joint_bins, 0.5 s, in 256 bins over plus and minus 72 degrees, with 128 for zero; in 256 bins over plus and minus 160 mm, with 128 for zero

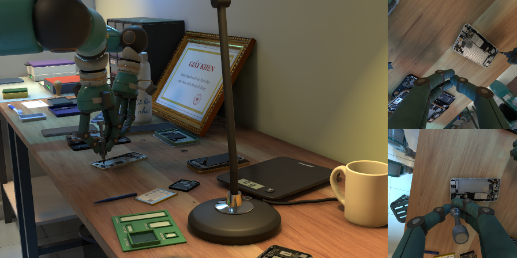R joints 109 60 -83 108 89 -73 53, 496 -111 61, 6 8 -100, 94 33 8, 3, tips 0 -10 145, 12 8 146, -12 12 145. L joints 108 27 -70 47 -81 95 -95, 581 20 56, -28 -12 -95, -70 -65 29, 0, tips 0 4 145, 12 -4 146, -12 -5 146. Torso joints 382. Base. Camera 172 -1256 391, 43 87 -25, 90 -45 -2

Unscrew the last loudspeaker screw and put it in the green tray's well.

129 128 129 129 129 127 128 0 128 128 128 128 128 128 128 128 128 128 128 128 128 128 128 128 0 128 128 128 128 128 128 128 128 128 128 128 128 128
